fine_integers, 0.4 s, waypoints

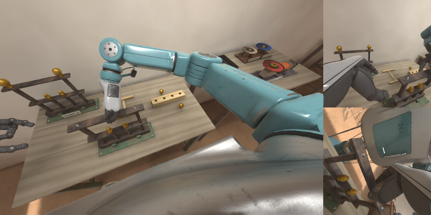R 375 98 274, -1 57 -82, -100 0 2, 14, tips 18 26 124, 17 65 125, 6 45 63. L 376 332 308, 0 -71 -70, -100 0 0, 37, tips 15 -11 124, 15 -83 126, 6 -44 74. Base. Head -21 57. Camera 126 -24 633, 51 -19 -84, -35 -94 0
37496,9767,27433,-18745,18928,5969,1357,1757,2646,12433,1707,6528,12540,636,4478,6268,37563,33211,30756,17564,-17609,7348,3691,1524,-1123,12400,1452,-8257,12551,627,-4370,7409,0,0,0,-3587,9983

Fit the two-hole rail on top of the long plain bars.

37448,9660,26791,-18710,18890,5981,0,1968,5050,11632,1906,4200,11659,637,4488,6270,37518,33186,30748,17560,-17595,7326,3662,1453,-1133,12398,1459,-8248,12512,629,-4342,7377,-13,14,0,-3570,9977
